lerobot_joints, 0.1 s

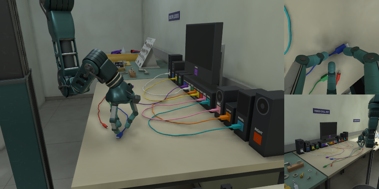R joints 73 -1 126 35 -101 133, 227 -265 881, 0 0 -100, -98 20 0, 33, tips 0 -17 152, 34 20 152, -15 9 152. Torso joints 695. Base. Camera 42 -922 1210, 36 88 -30, 92 -38 -3
{"j1.pos": 72.9, "j2.pos": -1.0, "j3.pos": 126.2, "j4.pos": 35.0, "j5.pos": -100.9, "j6.pos": 133.2, "grip.pos": 22, "thumb_x.pos": 0.0, "thumb_y.pos": -17.5, "thumb_z.pos": 152.4, "index_x.pos": 33.9, "index_y.pos": 19.6, "index_z.pos": 152.4, "middle_x.pos": -15.1, "middle_y.pos": 8.7, "middle_z.pos": 152.2, "t1.pos": 695.5, "forward.pos": 0.0, "left.pos": 0.0, "turn_left.pos": 0.0}

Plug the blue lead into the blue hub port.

{"j1.pos": 72.9, "j2.pos": -1.0, "j3.pos": 126.2, "j4.pos": 35.0, "j5.pos": -100.8, "j6.pos": 133.2, "grip.pos": 23, "thumb_x.pos": 0.0, "thumb_y.pos": -17.9, "thumb_z.pos": 152.4, "index_x.pos": 36.7, "index_y.pos": 21.3, "index_z.pos": 152.2, "middle_x.pos": -15.4, "middle_y.pos": 8.8, "middle_z.pos": 152.5, "t1.pos": 695.5, "forward.pos": 0.0, "left.pos": 0.0, "turn_left.pos": 0.0}
